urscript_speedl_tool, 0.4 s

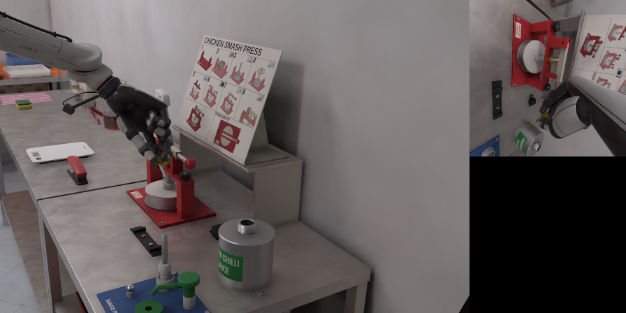R -185 407 1162, 48 62 -62, 53 36 77, 7, tips 22 52 176, 34 80 178, 8 79 178, -14 61 80, -31 59 72. Base. Camera 615, 1 33 95, 100 -2 0

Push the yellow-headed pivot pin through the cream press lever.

speedl(in_tool([0.040, 0.004, -0.049, -0.09, -0.48, -0.52]), a=5)
rq_move(255)
set_thumb([0.000, 0.000, 0.000])
set_index([0.000, 0.000, 0.000])
set_middle([0.000, 0.000, 0.000])
set_ring([0.000, 0.000, 0.000])
set_little([0.000, 0.000, 0.000])
set_base([0.000, 0.000, 0.000])
